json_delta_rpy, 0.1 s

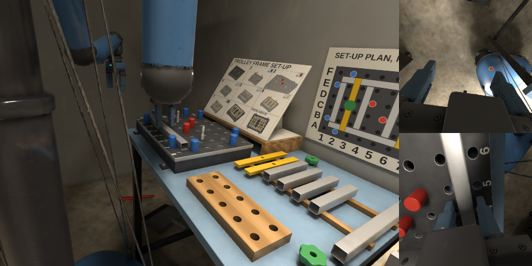R 297 -9 87, 0 0 -100, -92 40 0, 37. L 433 464 132, 0 0 -100, 0 -100 0, 94. Base. Camera -244 -519 331, 78 52 -34, 58 -81 9

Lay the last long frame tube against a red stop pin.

{"right": {"position": {"x": 5.2, "y": -22.4, "z": 10.9}, "rotation": {"roll": 0.0, "pitch": 0.0, "yaw": 3.0}}}
